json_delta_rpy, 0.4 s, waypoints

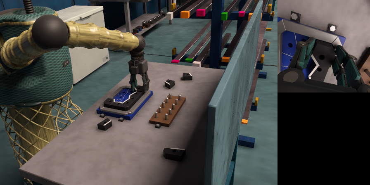R 635 -49 57, 0 0 -100, 99 -16 0, 53. Base. Camera 1035 -1237 687, -29 84 -47, 95 29 -8

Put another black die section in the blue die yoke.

{"arm": {"position": {"x": -0.6, "y": 0.7, "z": -5.3}, "rotation": {"roll": -0.1, "pitch": 0.0, "yaw": 0.0}, "grip": 0.36}}
